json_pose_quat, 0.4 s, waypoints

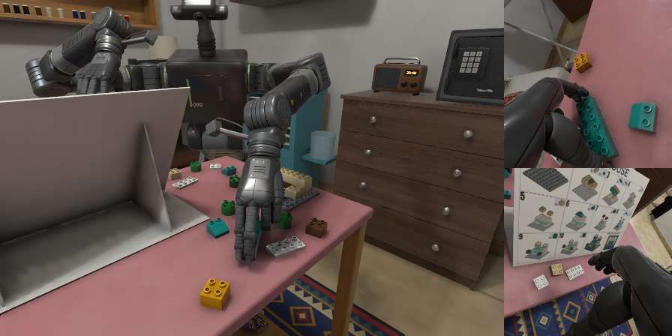R 527 -167 192, 0 0 -100, 100 0 0, 96, tips 15 -12 123, 21 106 124, 4 106 125, -13 107 122, -28 104 102. L 784 182 21, 0 0 -100, -99 13 0, 96, tips 15 13 123, 24 -106 124, 6 -106 125, -10 -40 66, -22 -39 59. Base. Camera 1223 198 317, -93 -3 -36, -3 100 0
{"right": {"position": [0.527, -0.167, 0.192], "rotation": [0.002, -0.707, -0.707, 0.001], "gripper": 0.096, "thumb": [0.015, -0.012, 0.123], "index": [0.021, 0.106, 0.124], "middle": [0.004, 0.106, 0.125], "ring": [-0.013, 0.107, 0.122], "little": [-0.028, 0.104, 0.102]}, "left": {"position": [0.784, 0.182, 0.021], "rotation": [0.001, -0.660, 0.752, 0.000], "gripper": 0.096, "thumb": [0.015, 0.013, 0.123], "index": [0.024, -0.106, 0.124], "middle": [0.006, -0.106, 0.125], "ring": [-0.010, -0.040, 0.066], "little": [-0.022, -0.039, 0.059]}, "base": [0.000, 0.000, 0.000]}

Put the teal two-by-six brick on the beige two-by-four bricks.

{"right": {"position": [0.528, -0.167, 0.191]}, "left": {"gripper": 0.080, "thumb": [0.015, 0.005, 0.125], "index": [0.024, -0.101, 0.125], "middle": [0.006, -0.099, 0.125], "ring": [-0.010, -0.040, 0.065], "little": [-0.021, -0.039, 0.059]}}
